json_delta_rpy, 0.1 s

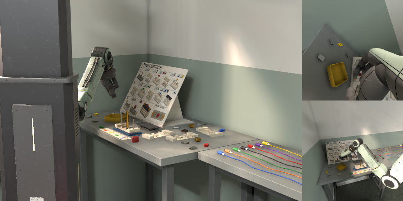R 585 -144 135, 14 -35 -93, 95 30 3, 21, tips 22 28 129, 22 84 131, 8 52 89, -13 48 80. Base. Camera -1642 -491 545, 98 7 -19, 7 -100 0

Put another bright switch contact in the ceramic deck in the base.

{"arm": {"position": {"x": 12.1, "y": 18.8, "z": -6.7}, "rotation": {"roll": 0.6, "pitch": 0.5, "yaw": 6.3}}}
